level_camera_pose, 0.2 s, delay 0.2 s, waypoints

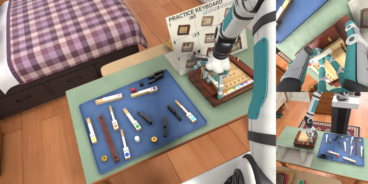R 242 742 647, -6 100 3, 91 4 40, 13, tips 0 -15 147, 94 -31 143, 8 12 147, -9 12 147, -93 -30 143. Base. Camera 826, -10 77 63, 99 13 0
R560685412494600503591504540013t500500500i500500500m500500500r500500500l500500500 B500500500

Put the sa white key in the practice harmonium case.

R561686412495600502591504541017t500499500i500501500m501501500r500501500l499500499
